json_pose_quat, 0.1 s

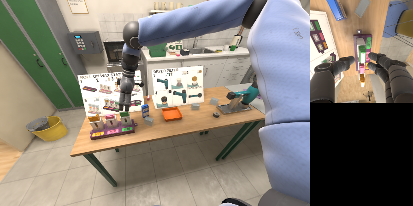R 611 90 174, -13 26 -96, -99 0 13, 36, tips 0 -30 176, 15 28 178, -15 28 178. Base. Head -8 39. Camera 141 -16 558, 77 -11 -63, -15 -99 0
{"arm": {"position": [0.611, 0.090, 0.174], "rotation": [0.047, -0.692, 0.707, 0.139], "gripper": 0.036, "thumb": [0.000, -0.030, 0.176], "index": [0.015, 0.028, 0.178], "middle": [-0.015, 0.028, 0.178]}, "base": [0.000, 0.000, 0.000], "head": [-0.146, 0.678]}

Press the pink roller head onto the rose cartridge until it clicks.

{"arm": {"position": [0.638, 0.073, 0.215], "rotation": [0.034, -0.630, 0.764, 0.135], "gripper": 0.033, "thumb": [0.000, -0.028, 0.176], "index": [0.015, 0.027, 0.178], "middle": [-0.015, 0.029, 0.177]}}
